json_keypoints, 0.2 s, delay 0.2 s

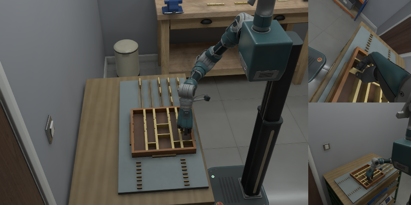R 359 64 901, 2 -21 -98, 10 97 -21, 1, tips 14 39 124, 23 54 125, 6 56 125, -10 42 56, -22 42 51. Base. Camera 574 1251 2147, -3 -75 -66, -100 6 -2
{"arm": {"points": [355.9, 89.4, 1017.9, 357.8, 53.9, 902.8, 359.9, 74.1, 898.5], "thumb": [14.1, 39.1, 124.3], "index": [23.2, 54.1, 125.4], "middle": [5.8, 55.8, 125.3], "ring": [-10.4, 42.2, 55.8], "little": [-21.9, 41.8, 50.8]}, "base": [0.0, 0.0, 0.000]}

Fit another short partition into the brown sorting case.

{"arm": {"points": [358.2, 51.8, 1016.6, 359.7, 45.7, 896.3, 360.1, 65.7, 897.0], "thumb": [17.2, 56.7, 117.7], "index": [21.3, 45.7, 122.1], "middle": [6.1, 47.7, 121.5], "ring": [-10.7, 42.5, 55.5], "little": [-21.5, 41.8, 50.8]}}
